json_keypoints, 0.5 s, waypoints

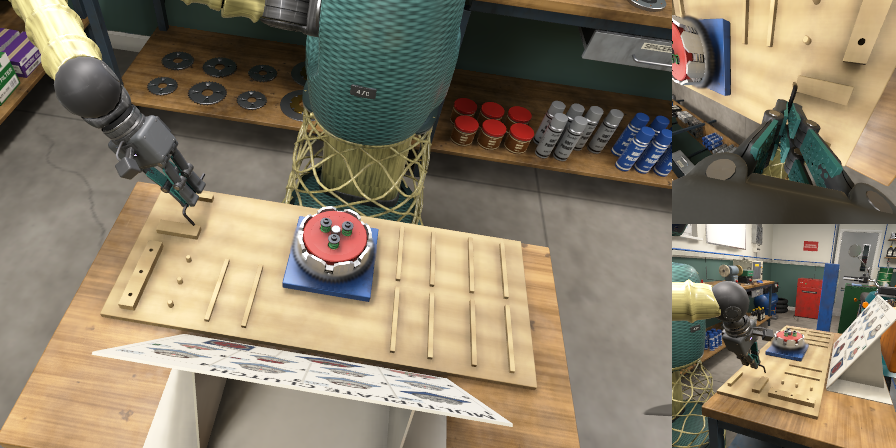R 634 -234 82, -5 52 -85, -5 -85 -52, 4. Camera 1171 104 752, -62 -8 -78, -23 97 8
{"arm": {"points": [641.0, -296.3, 184.1, 635.1, -223.6, 88.1, 633.9, -244.2, 75.6]}}

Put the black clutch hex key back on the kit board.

{"arm": {"points": [639.3, -317.2, 163.9, 631.5, -245.5, 67.5, 632.7, -262.5, 56.9]}}
